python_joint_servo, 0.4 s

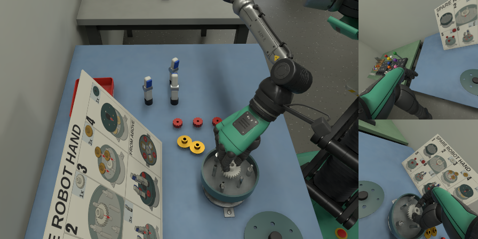R joints 104 56 -96 121 52 -78 80, 529 -164 107, 3 -1 -100, 99 -16 3, 5, tips 16 33 124, 15 61 125, 7 45 63, -10 43 56, -22 42 51. L joints 86 49 -51 112 60 -98 50, 543 178 241, 0 0 -100, -100 0 0, 96, tips 15 12 123, 21 -106 124, 4 -106 125, -12 -107 122, -28 -104 102. Torso joints 195. Base. Camera 849 8 686, -42 -46 -78, -75 66 2
right.servo_j([1.822, 0.970, -1.672, 2.108, 0.909, -1.354, 1.392])
right.gripper.move(0.005)
right.move_thumb(0.016, 0.033, 0.124)
right.move_index(0.015, 0.061, 0.125)
right.move_middle(0.007, 0.045, 0.063)
right.move_ring(-0.010, 0.043, 0.056)
right.move_little(-0.022, 0.042, 0.051)
left.servo_j([1.504, 0.851, -0.889, 1.953, 1.040, -1.705, 0.867])
left.gripper.move(0.096)
left.move_thumb(0.015, 0.012, 0.123)
left.move_index(0.021, -0.106, 0.124)
left.move_middle(0.004, -0.106, 0.125)
left.move_ring(-0.012, -0.107, 0.122)
left.move_little(-0.028, -0.104, 0.102)
torso.move(0.195)
base.move(0.000, 0.000, 0.000)

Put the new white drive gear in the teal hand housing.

right.servo_j([1.775, 0.968, -1.693, 2.105, 0.847, -1.326, 1.419])
right.gripper.move(0.000)
right.move_thumb(0.016, 0.041, 0.122)
right.move_index(0.017, 0.052, 0.122)
right.move_little(-0.021, 0.041, 0.052)
